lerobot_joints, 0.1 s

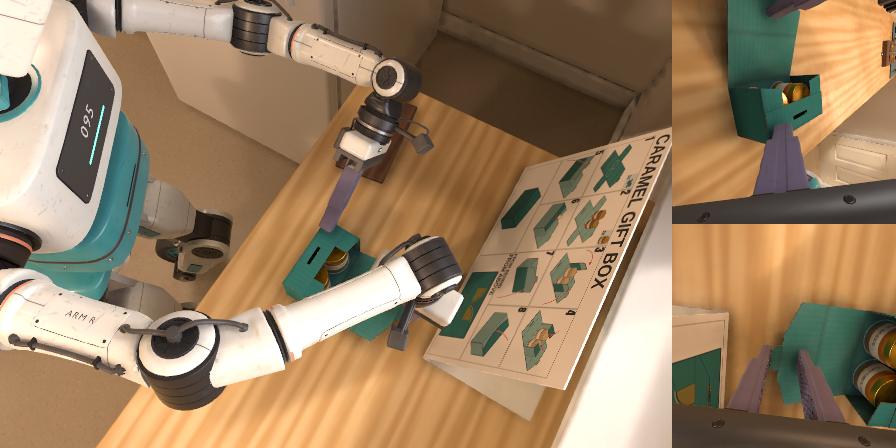R joints 101 19 -114 51 -64 85 -33, 596 -193 45, -8 5 -100, -86 50 9, 33. L joints 69 10 -53 58 104 -96 17, 478 -55 83, -41 -65 -64, -29 -57 77, 0. Torso joints 310. Base. Camera 526 -416 925, -4 39 -92, 100 3 -3
{"right_j1.pos": 101.5, "right_j2.pos": 19.5, "right_j3.pos": -113.7, "right_j4.pos": 50.7, "right_j5.pos": -64.2, "right_j6.pos": 84.7, "right_j7.pos": -32.6, "right_grip.pos": 26, "left_j1.pos": 68.9, "left_j2.pos": 9.6, "left_j3.pos": -53.3, "left_j4.pos": 58.4, "left_j5.pos": 104.5, "left_j6.pos": -95.5, "left_j7.pos": 17.3, "left_grip.pos": 0, "t1.pos": 310.4, "forward.pos": 0.0, "left.pos": 0.0, "turn_left.pos": 0.0}

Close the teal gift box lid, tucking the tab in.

{"right_j1.pos": 102.4, "right_j2.pos": 19.7, "right_j3.pos": -116.3, "right_j4.pos": 53.1, "right_j5.pos": -63.3, "right_j6.pos": 82.2, "right_j7.pos": -31.5, "right_grip.pos": 26, "left_j1.pos": 68.9, "left_j2.pos": 9.6, "left_j3.pos": -53.5, "left_j4.pos": 58.5, "left_j5.pos": 104.2, "left_j6.pos": -95.6, "left_j7.pos": 17.5, "left_grip.pos": 0, "t1.pos": 309.3, "forward.pos": 0.0, "left.pos": 0.0, "turn_left.pos": 0.0}
